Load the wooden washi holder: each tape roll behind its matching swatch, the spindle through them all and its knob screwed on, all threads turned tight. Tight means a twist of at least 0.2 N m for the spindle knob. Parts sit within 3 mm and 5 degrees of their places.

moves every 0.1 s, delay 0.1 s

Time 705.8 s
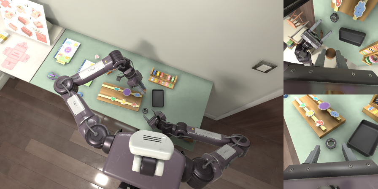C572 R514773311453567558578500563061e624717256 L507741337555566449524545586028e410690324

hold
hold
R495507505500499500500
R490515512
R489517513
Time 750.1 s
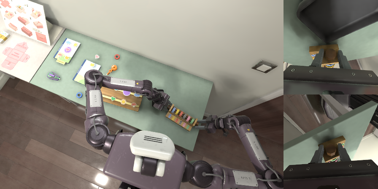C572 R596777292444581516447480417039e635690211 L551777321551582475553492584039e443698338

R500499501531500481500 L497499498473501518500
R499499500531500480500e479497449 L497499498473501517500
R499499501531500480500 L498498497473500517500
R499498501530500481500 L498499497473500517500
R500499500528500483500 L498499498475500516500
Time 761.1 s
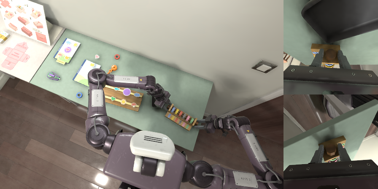C572 R595777292446582518447483417039e635690210 L550777321543582463553510584040e448698339

R500499501521500487500 L499498499480500512500
R499499500513500492500 L499498499489500507500
L498499499496500503500
hold
hold
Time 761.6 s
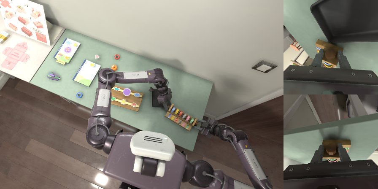C572 R595777293456583536447508416039e631689199 L549777321533578447550533580040e457698339

hold
hold
R498499500499500500478 L499499499501500499480
R497499500498500501500 L498499500503500498500
R498499500497500502500 L497499500503500498500
R498499499497500502500 L498499500503500498500
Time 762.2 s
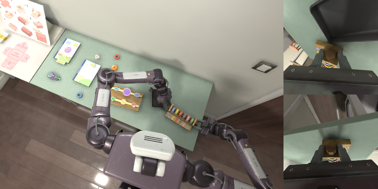C572 R595777293455583533446505416039e632689201 L549777321534579450551530581040e455698339

hold
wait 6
L499500500
hold
hold
R499500499496500503500 L499500500507500495500
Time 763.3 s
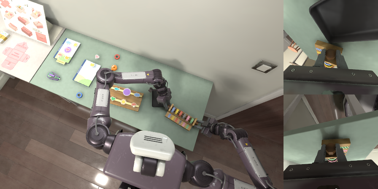C572 R594777293454583532446503416026e632689201 L549777321535580451551528581028e454698339

R499500499491500506500 L499500500514500491500e479496499
R498500499489500507500 L499500500516500489500
R498499499490500506500 L499500501515500490500
R499499499494500503500 L499500500509500494500
L499500500503500498500
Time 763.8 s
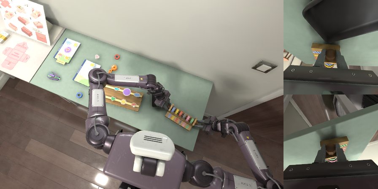C572 R594777293445582519447484417026e635690210 L550777322548583471553499585028e444697338

hold
hold
R499500500499500500513 L499500499500500500511
hold
R499499499500500499500
hold
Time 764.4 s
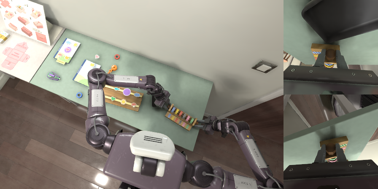C572 R594777293445581519447483417026e635690210 L550777322548583471553498585039e444697338

hold
hold
R499500500503500498500 L498499500497500502500
R499500500509500494500 L498499499492500505500
R499500500517500489500 L499499498486500509500
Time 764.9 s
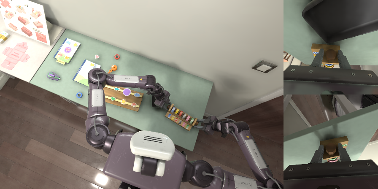C572 R594777293448582522447488416039e634689207 L549777322546583468553503585039e446697338

R500500500523500485500 L499499498481500512500
R500499500527500483500e482497458 L498499498478500514500
R499498501529500482500 L498499498476501515500
R499497502528500483500 L498499498476501515500
R500498501526500484500e487495480 L499499498477500514500e558495490
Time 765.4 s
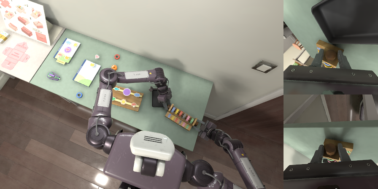C572 R594777294471575559451542423039e624686186 L549777321526573437548547574039e467698338

R500499500522500486500 L499499499481499512500
R500498500517500489500e503495505 L499498500488500508500e539493488
R499499499510500493500 L499498500493500504500
R499499500505500497500 L498498500
hold
